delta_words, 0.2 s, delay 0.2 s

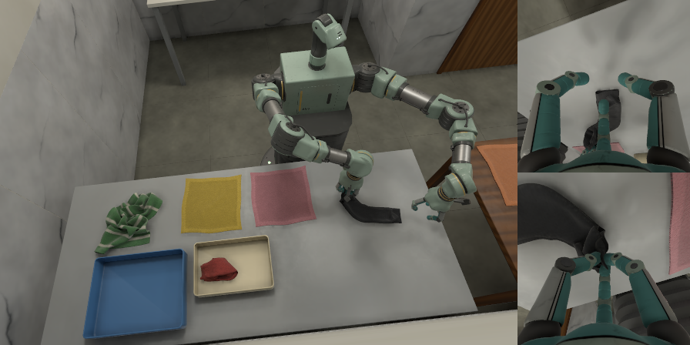R 299 1162 538, -4 100 4, -66 -6 75, 1, tips 0 -11 146, 5 4 147, -5 5 146. L 595 1147 437, -5 100 1, 34 3 -94, 50, tips 0 33 146, 29 -16 146, -29 -16 147. Base. Camera 2029, -5 88 48, 100 5 0

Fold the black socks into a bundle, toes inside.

R right 14 up 6 near 17 tipaway 2 tipleft 2 open 32t500526483i469481470m529482473 L right 0 open 1t500500500i500500500m500500500 B500500500
